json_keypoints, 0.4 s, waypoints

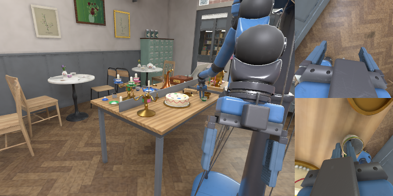R 286 -668 41, -11 -3 -99, -97 -20 12, 18. L 135 751 345, 4 37 -93, 98 15 10, 94. Base. Camera 191 1035 555, 36 -88 -31, -92 -38 1
{"right": {"points": [299.5, -665.2, 160.4, 304.0, -664.6, 39.1, 267.5, -672.2, 43.5]}, "left": {"points": [129.9, 706.2, 456.3, 191.1, 759.2, 350.9, 79.0, 742.3, 339.0]}, "base": [0.0, 0.0, 0.000]}

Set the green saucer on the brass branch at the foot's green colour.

{"right": {"points": [299.5, -665.3, 160.6, 298.7, -665.8, 39.9, 272.9, -671.2, 43.0]}, "left": {"points": [130.0, 706.2, 456.2, 191.2, 759.2, 350.8, 79.1, 742.3, 339.0]}}
